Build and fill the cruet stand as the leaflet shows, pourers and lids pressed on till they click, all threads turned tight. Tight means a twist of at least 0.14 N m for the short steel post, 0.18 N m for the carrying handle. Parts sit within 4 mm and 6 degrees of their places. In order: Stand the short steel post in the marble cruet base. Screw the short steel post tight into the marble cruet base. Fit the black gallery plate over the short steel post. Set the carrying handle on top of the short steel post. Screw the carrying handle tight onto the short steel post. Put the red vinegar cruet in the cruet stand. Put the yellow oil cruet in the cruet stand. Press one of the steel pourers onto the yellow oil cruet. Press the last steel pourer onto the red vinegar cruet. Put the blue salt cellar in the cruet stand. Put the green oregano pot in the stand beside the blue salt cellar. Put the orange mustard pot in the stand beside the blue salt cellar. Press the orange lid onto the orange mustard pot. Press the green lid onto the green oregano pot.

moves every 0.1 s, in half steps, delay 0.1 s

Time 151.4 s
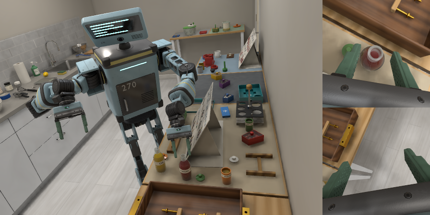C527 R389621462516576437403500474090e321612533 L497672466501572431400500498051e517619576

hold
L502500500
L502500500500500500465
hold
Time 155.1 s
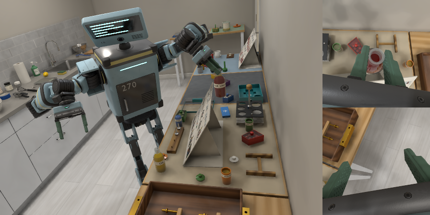C527 R389620462517576437403500474090e321613533 L557599518563572471458499409024e547575605

L577534570500468498500e536510542
L575540568500468498500e534516540
L573550564502470500500
L571546562500472500500
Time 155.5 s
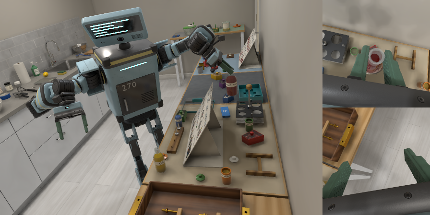C527 R389620462517576437403500474090e321612533 L573608532568572486480500402024e555578614

L569556561500472500500
L567560561500472500500
L565562559500472500500
L563566555500472500500
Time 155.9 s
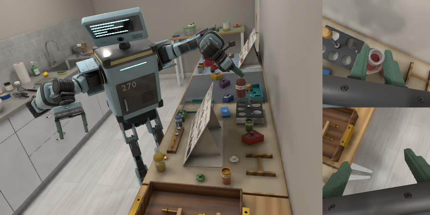C527 R389620462517576437403500474090e321612533 L588621545569572500500499400024e561585621

L561570553502474500500
L560570551502476498500
L556572549500478498500e513528519
L554576547500478500500e511528517
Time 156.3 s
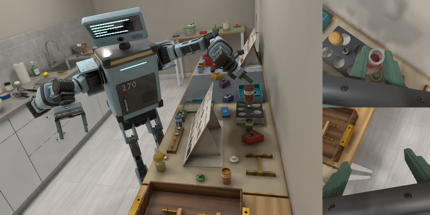C527 R389620462517576437403500474090e321612533 L601637556568572513519500402024e565592626

L550576545500482500500e511532515
L544574538500488500500e509534514
L533560526e507528512
L519544517500498500500e504518508
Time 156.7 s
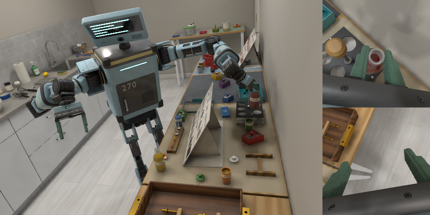C527 R389620462517576437403500474090e321612534 L611652564567572519528499404024e567599629

L508528508
hold
hold
hold
hold
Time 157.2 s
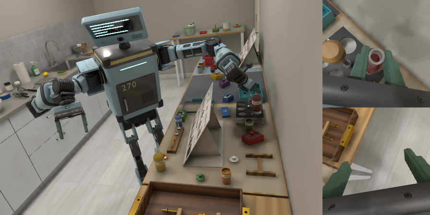C527 R389620462517576437403500474090e321612533 L612656565566572520528500404024e567600629

hold
L498496500
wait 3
L500500500
L502504500
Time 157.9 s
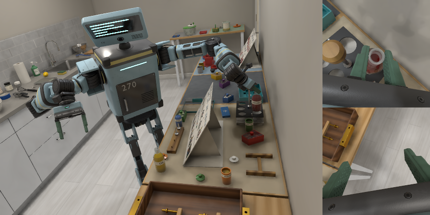C527 R389620462517576437403500474090e321612533 L612656565566572520528500404024e567600629

L502508500500500502500
L502508500498500502500
L502508500
L502508500
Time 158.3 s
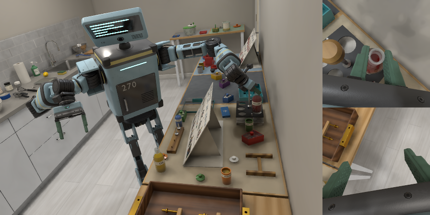C527 R389620462517576437403500474090e321612533 L613658565566573519528499404024e567601629

L500508500
L500508500
L500510500
L500510500
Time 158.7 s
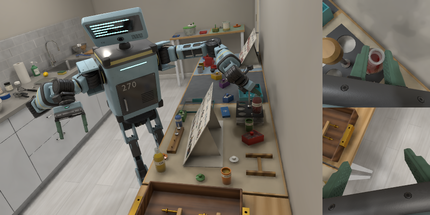C527 R389620462517576437403500474090e321612533 L613660565566573519528499404024e567602629

L500510500
L498510500
L498510500
L500510500
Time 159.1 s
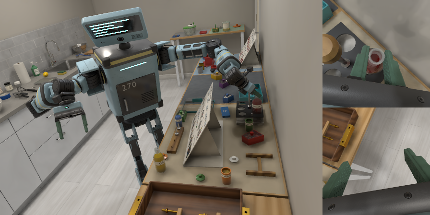C527 R389620462517576437403500474090e321612533 L613662565566573519528499404024e567603628

L500508500
L500508500
L498510498
L498512500
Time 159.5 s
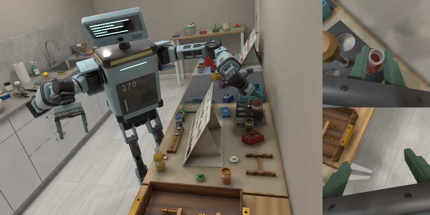C527 R389620462517576437403500474090e321612533 L613665565566573519528499404024e567604628

L500510500
L500508500
L500508500
L498510500
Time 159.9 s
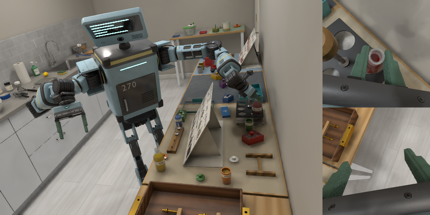C527 R389620462517576437403500474090e321612533 L613667565566573519528499404024e567605628

L500510500
L500510500
L500510500
L500514500
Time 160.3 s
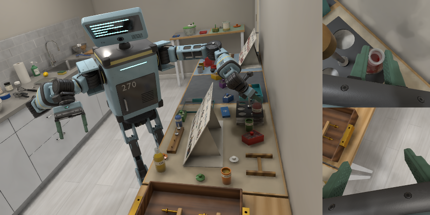C527 R389620462517576437403500474090e321612534 L613668565566573519529499404024e567606627

L500500500
hold
hold
hold
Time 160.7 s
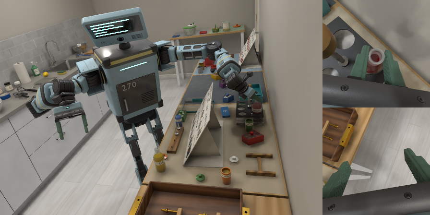C527 R389621462517576437403500474090e321612533 L613668565566573519528499404024e567606627

hold
hold
L500500500500500502510
hold
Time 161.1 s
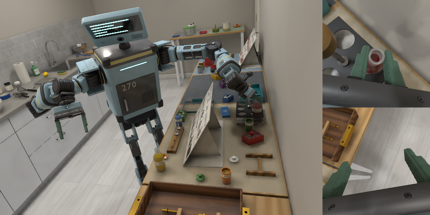C527 R389620462517576437403500474090e321612533 L613668565566573519528499404031e567606627

L500500500500500500500
hold
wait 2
L492478496
L480454491500502500500
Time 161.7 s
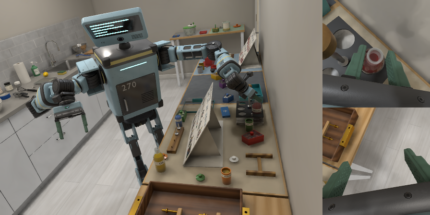C527 R389620462517576437403500474090e321612533 L613668565566573519529499404034e567606627

L467436476500510500500
L456434464500518500508
R500500500 L442430455500524500500
L434430453502526500511
